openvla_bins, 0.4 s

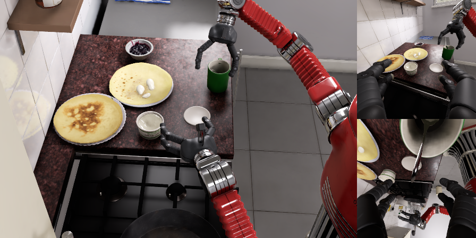R 122 -166 1554, -22 97 12, 98 22 2, 99, tips 18 -58 147, 18 57 147, -18 57 147, -18 -58 147. L 16 28 1286, -31 -48 82, 95 -14 28, 104, tips 18 60 147, 18 -60 146, -18 -60 147, -18 59 147. Camera 2066, 1 -69 -73

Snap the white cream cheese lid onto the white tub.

115 148 117 178 115 105 203 128 128 128 128 128 128 128 128 128 128 128 128 128 128 128 128 128 128 212 128 128 128 128 128 128 128 128 128 128 128 128
